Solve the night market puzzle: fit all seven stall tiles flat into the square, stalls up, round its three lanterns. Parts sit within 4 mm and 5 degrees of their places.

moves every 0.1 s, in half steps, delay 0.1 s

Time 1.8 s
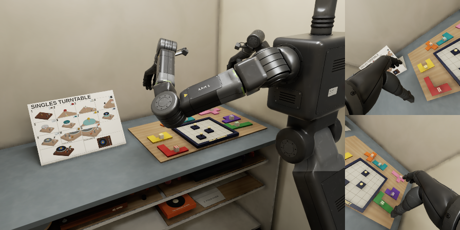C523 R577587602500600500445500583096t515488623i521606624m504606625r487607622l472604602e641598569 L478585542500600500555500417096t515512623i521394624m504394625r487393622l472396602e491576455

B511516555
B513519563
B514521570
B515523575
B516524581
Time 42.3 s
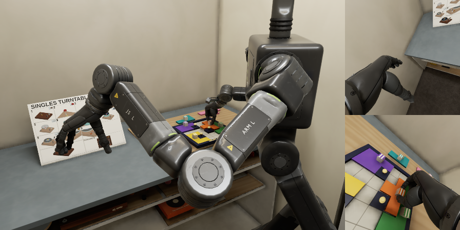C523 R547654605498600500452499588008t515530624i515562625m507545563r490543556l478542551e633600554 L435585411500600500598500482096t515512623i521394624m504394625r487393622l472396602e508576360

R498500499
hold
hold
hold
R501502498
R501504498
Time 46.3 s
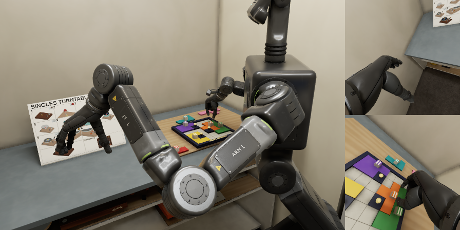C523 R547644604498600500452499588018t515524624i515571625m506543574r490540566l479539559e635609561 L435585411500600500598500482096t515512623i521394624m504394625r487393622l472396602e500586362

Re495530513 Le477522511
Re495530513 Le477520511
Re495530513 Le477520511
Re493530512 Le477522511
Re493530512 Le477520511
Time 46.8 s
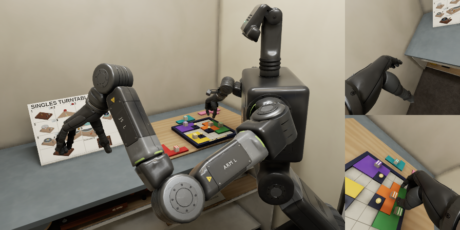C523 R547643604498600500452499588018t515524624i515571625m506543574r490540566l479539559e634617565 L435585411500600500598500482096t515512623i521394624m504394625r487393622l472396602e494592365

Re491530512 Le477520511
Re491530512 Le477520511
R498500499e489530511 Le477518511
Re489526511 Le480514507
Re492522510 L498502499e487508501
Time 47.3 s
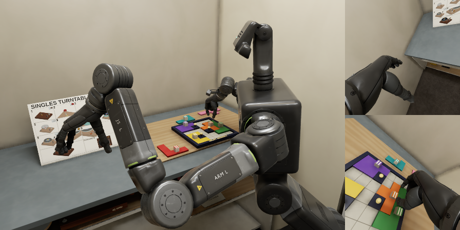C523 R547644604498600500452499588018t515524624i515571625m506543574r490540566l479539559e632624567 L435585411500600500598500482096t515512623i521394624m504394625r487393622l472396602e488597368

Re493516506 Le493502495
R500500500e494514504 Le496500494
Re497510503
hold
R498500499
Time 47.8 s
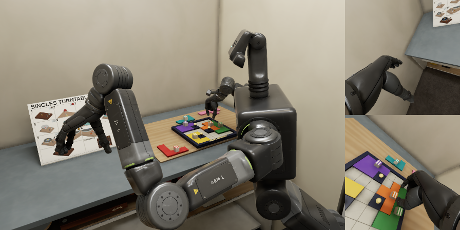C523 R547644604498600500452499588018t515524624i515571625m506543574r490540566l479539559e630629569 L435585411500600500598500482096t515512623i521394624m504394625r487393622l472396602e486598367

hold
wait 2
R499500502500502500500
R501500509500506500500
R504500525500516500500
R508502559500538500500
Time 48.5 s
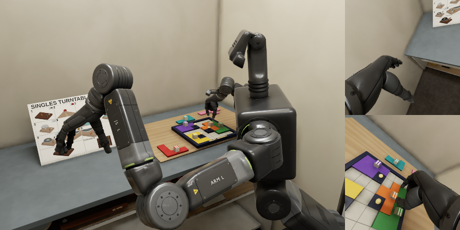C523 R547644606498600500454499589018t515524624i515571625m506543574r490540566l479539559e630629570 L435585411500600500598500482096t515512623i521394624m504394625r487393622l472396602e486598368

R515502591498562499500
R520504618499578497500
R520504629501588498500e444468569
R522504634501592498500e435460572
R523502637501592498500e426452573
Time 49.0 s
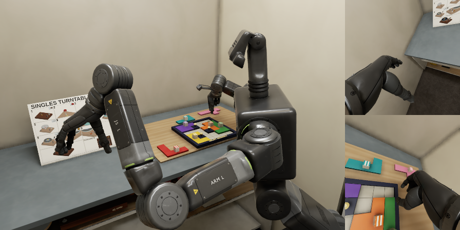C523 R552645632499600500513500599018t515524624i515571625m506543574r490540566l479539559e617623584 L435585412500600500598500482096t515512623i521394624m504394625r487393622l472396602e486598368

R521502632501590498500
R521502627501586498500
R519502614501578498500
R517502603501570498500
R514504576501554498500
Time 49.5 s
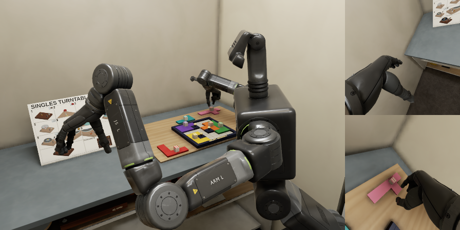C523 R556646661499600499572501569018t515524624i515571625m506543574r490540566l479539559e601612597 L435585412500600500598500482096t515512623i521394624m504394625r487393622l472396602e486598368

R510510547503532499500
R506518519503514499500
R502522505502506501500
R502516501
L501500498
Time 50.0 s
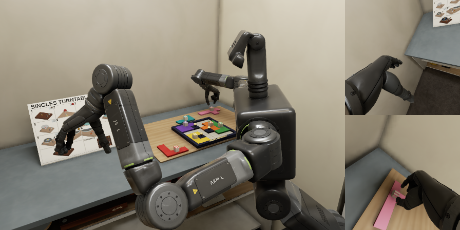C523 R558650672500600499588500547018t515524624i515571625m506543574r490540566l479539559e590600602 L435585412500600500598500482096t515512623i521394624m504394625r487393622l472396602e486598368

hold
hold
hold
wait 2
R501496496e502494501
hold
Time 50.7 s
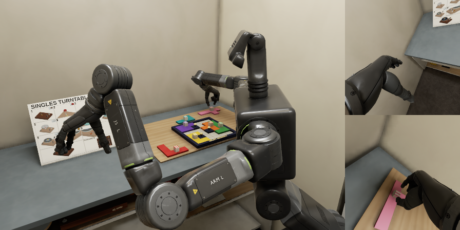C523 R558652673500600500588500547018t515524624i515571625m506543574r490540566l479539559e590600602 L435585412500600500598500482096t515512623i521394624m504394625r487393622l472396602e486598368

hold
hold
R501508496
R501520496t500501500i499498500
R501528496t500503500i500496499
R501528498t500501500i500498500
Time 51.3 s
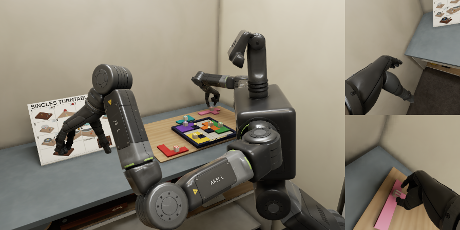C523 R558654672500600500588500547018t515524624i515570625m506543574r490540566l479539559e590600602 L435585412500600500598500482096t515512623i521394624m504394625r487393622l472396602e486598368

R501520498t500504500i500496500
R500510500
R498502499t500503500i500495500
R499500497t500503500i500495500
Rt500503500i500495500
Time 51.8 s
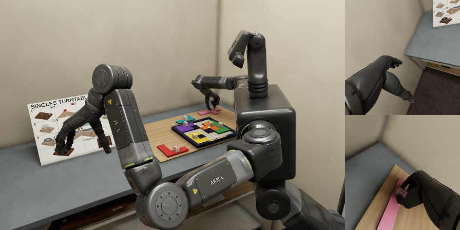C523 R558659672500600500588500547011t515528624i515565625m506543574r490540566l479539559e589599602 L435585412500600500598500482096t515512623i521394624m504394625r487393622l472396602e486598368

Rt500501501i500501500
Rt500504499i501494498m500500499
Rt501509497i502489496m500500497r500500497l500500498
Rt501513495i502485495l501500497
R501488498t501513496m500500497r500500497
R503470499i502487496m500500497r500500497l501501498
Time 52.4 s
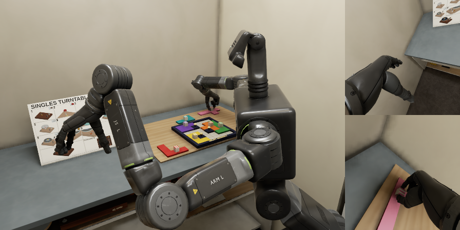C523 R558659672500600500588500547008t515530624i516562625m506543572r490540564l479539557e589599602 L435585412500600500598500482096t515512623i521394624m504394625r487393622l472396602e486598368

R501450496502498501500m500500497r500500497l500500498
R500432494502494501500m500500497r500500497l500500498
R498434478500482500500
R497448456498462499500m500500497r500501497l500501498
R497472433499442497500e569572464
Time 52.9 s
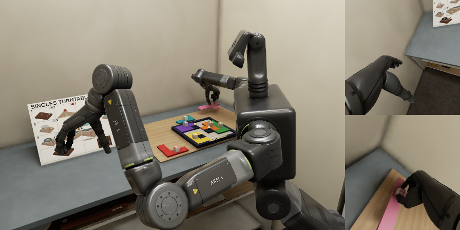C523 R558647671499600500585500552008t515530624i516562625m506544568r490540560l479540554e592603601 L435585412500600500598500482096t515512623i521394624m504394625r487393622l472396602e486598367

R497488416500426500500m500500497r500501498l500501498e585574451
R497494405500416500500
R496496402500412500500
R495498400498410499500t501514496m500501498r500501499l500501499
R494500402498412499500e570540432
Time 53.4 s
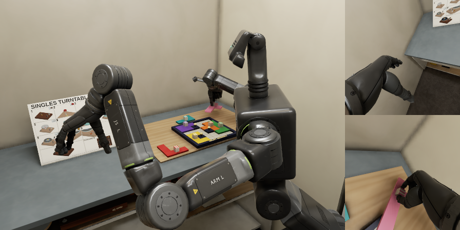C523 R557643650500600500538500593008t515530624i516562625m506544564r490541557l478541552e612621589 L435585412500600500598500482096t515512623i521394624m504394625r487393622l472396602e486598368

R492500401498412499500e567532431
R492500401498412499500r499501499e560526431
R490500400498410499500e553522432
R492500401498410499500
R492500403498412499500
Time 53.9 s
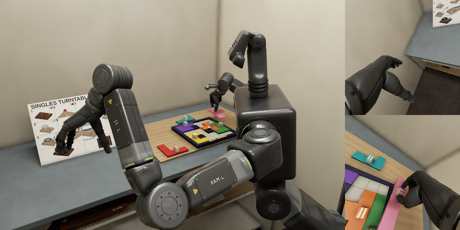C523 R556643626502600501462500593008t515530624i516562625m506545562r490542556l478542551e628629572 L435585412500600500598500482096t515512623i521394624m504394625r487393622l472396602e486598368

R490500400497410501500
R490500402497412501500
R492500403497412501500
R492500403496412499500
R492500403496412499500
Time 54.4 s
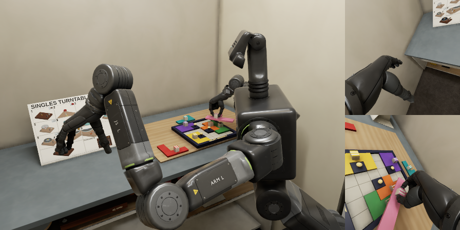C523 R555643601502600503409501540008t515530624i516562625m506545562r490542556l478542551e636632559 L435585411500600500598500482096t515512623i521394624m504394625r487393622l472396602e486598368

R490500402496410499500
R491500405498412499500
R493500416498424499500
R495504434496442500500
R496514460496464500500
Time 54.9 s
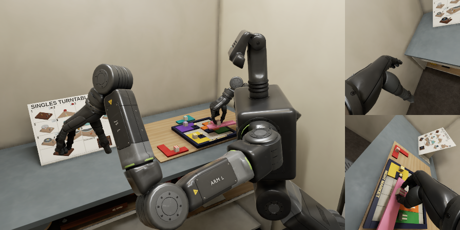C523 R553643576501600504407502464008t515530624i516562625m506545562r490542556l478542551e636631560 L435585411500600500598500482096t515512623i521394624m504394625r487393622l472396602e486598368

R496528482496482499500t502514496i501488496r500501500
R498536495498494499500
R498534499
R500522500
R500510500
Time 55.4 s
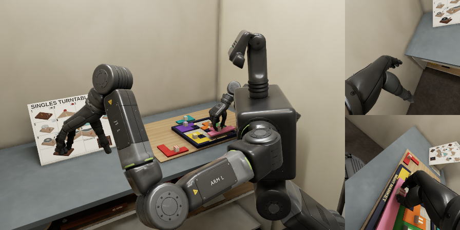C523 R553650573500600503412501453008t515530624i515562625m506545562r490543556l478542551e636633558 L435585411500600500598500482096t515512623i521394624m504394625r487393622l472396602e486598368

hold
hold
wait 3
R497498501
hold
hold
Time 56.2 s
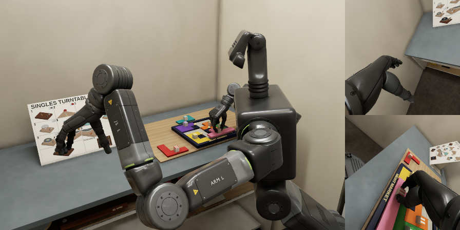C523 R553652573500600503412501453008t515530624i515562625m506545562r490543556l478542551e636633557 L435585411500600500598500482096t515512623i521394624m504394625r487393622l472396602e486598368

hold
R500504500
R498508499497500501500
R498510499
R498506499
R500504500
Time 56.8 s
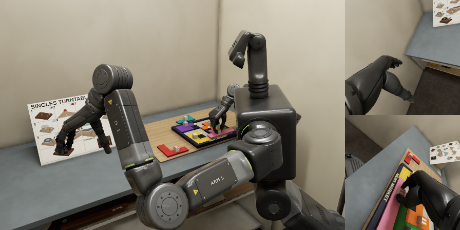C523 R552653573500600501412500453008t515530624i515562625m506545562r490543556l478542551e636634556 L435585411500600500598500482096t515512623i521394624m504394625r487393622l472396602e486598368

R500504500
R500506500
R498506499
hold
hold
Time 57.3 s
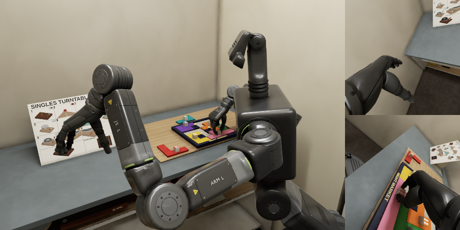C523 R552655573500600501412500453008t515530624i515562625m506545562r490543556l478542551e636634556 L435585411500600500598500482096t515512623i521394624m504394625r487393622l472396602e486598368

hold
R500502500
R502504501
R502504501
R500504500t501510497i501491497
R500504500t500503499i500497499
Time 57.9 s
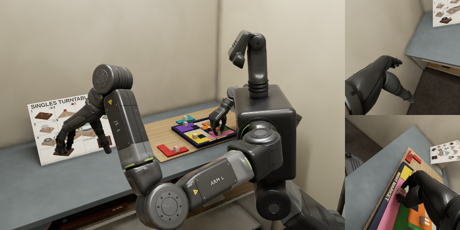C523 R553656573500600501412500453008t515531624i515562625m506545562r490543556l478542551e636634555 L435585411500600500598500482096t515512623i521394624m504394625r487393622l472396602e486598368

R500504500t500499500i500501500
R500502500t500499500i500501500
Rt500498500i500501500
R498496499t500497500i500502500
R498494499i500502500
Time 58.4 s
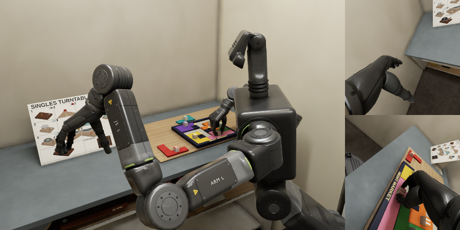C523 R553657573500600501412500453012t515528624i515565625m506545562r490543556l478542551e636635554 L435585411500600500598500482096t515512623i521394624m504394625r487393622l472396602e486598368

R500484500t500497500i500504500m500499504r500498503l501498502
R500474500t500497500i500504500m500499506r500497504l500499503
R498458499m500500506r500498506l501498505
R498448499m500500506l500499504
R500452500m500500505
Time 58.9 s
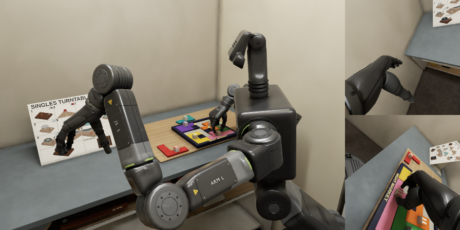C523 R553652573499600501412500453017t515524624i515569625m506544568r490540560l478540554e636633557 L435585411500600500598500482096t515512623i521394624m504394625r487393622l472396602e486598368

R500464500m500499504r500500502l500500502
R498480499m500500502r500500502
Rm500500502r500500502l501500502
Rr500500502
R499500502
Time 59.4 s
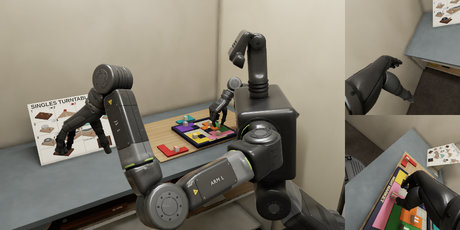C523 R553644573500600501412500453018t515524624i515570625m507543574r490540565l479539559e635631561 L435585411500600500598500482096t515512623i521394624m504394625r487393622l472396602e486598368

hold
B501504500
B504516500
B507532500
R495494490500500500500 B509543499
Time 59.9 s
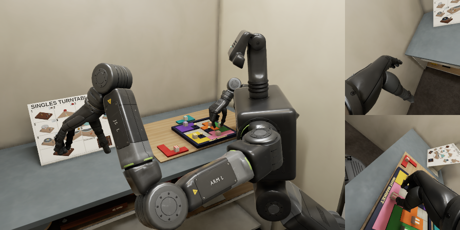C523 R551645569499600501412500453018t515524624i515570625m507543574r490540566l479539559e633631555 L434584408500600499598500482096t515512623i521394624m504394625r487393622l472396602e483598362

B509543499
B508533500
B504516500
hold
hold
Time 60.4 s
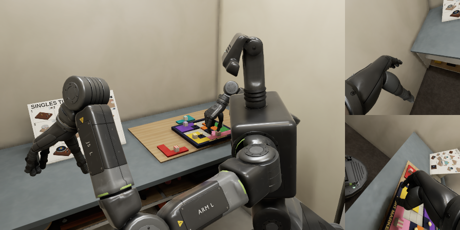C523 R544643553500600502412501453018t515524624i515570625m507543574r490540566l479539559e627631542 L426586391501600501598500482096t515512623i521394624m504394625r487393622l472396602e478598349

hold
R498496493
hold
hold
hold
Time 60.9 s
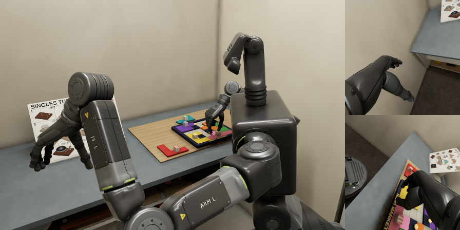C523 R545644555499600501412500453018t515524624i515570625m507543574r490540566l479539559e628631543 L427585393500600500598500482096t515512623i521394624m504394625r487393622l472396602e478598350

hold
hold
R500488500e496500500 L501488498e503486497
R501472498e492494504 L503468499e509470499
R500456500e489482507 L503450499501500503500e509456505
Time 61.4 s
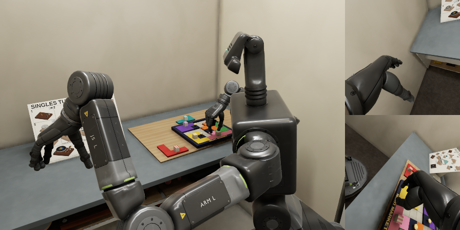C523 R545643555499600501412500453018t515524624i515570625m507543574r490540566l479539559e627631543 L427584393500600500598500482096t515512623i521394624m504394625r487393622l472396602e478598349

R500450500500500500500e491472507 L500450500e507456511
R498450499e493468508 L498456499500500500500e507458509
R498462499e494472504 L496468500e507464509
R498480499e494488500 L494484500499500497500
L494498500
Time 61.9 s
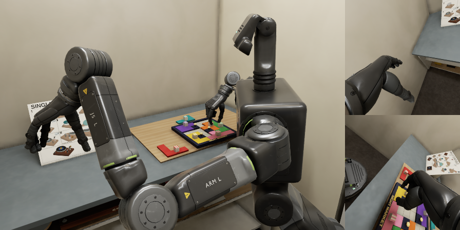C523 R545632555499600501412500453018t515524624i515570625m507543574r490540566l479539559e625625544 L428572393500600500598501482096t515512623i521394624m504394625r487393622l472396602e480587351

hold
hold
L500498500
hold
R497498501500502500500
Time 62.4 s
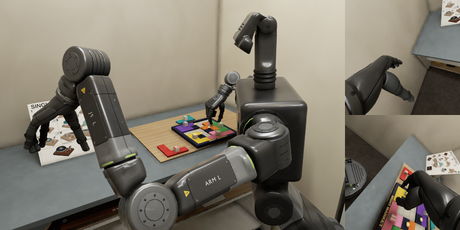C523 R545632555499600501412500453018t515524624i515570625m507543574r490540566l479539559e624625544 L427573393500600500598500482096t515512623i521394624m504394625r487393622l472396602e480586352

R495500507500508500500
R491502518500520500500
R483506539500542500500
R476508559500564500500
R471510572500580500500
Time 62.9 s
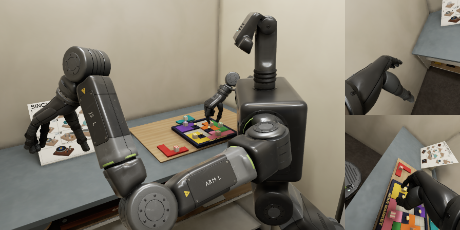C523 R542633562500600501402500478018t515524624i515570625m507543574r490540566l479539559e624626544 L427573393500600500598500482096t515512623i521394624m504394625r487393622l472396602e480586352

R466512579500588500500
R465512581500590500500
R465512583502590501500
R467512582502592501500
R465512581502592501500
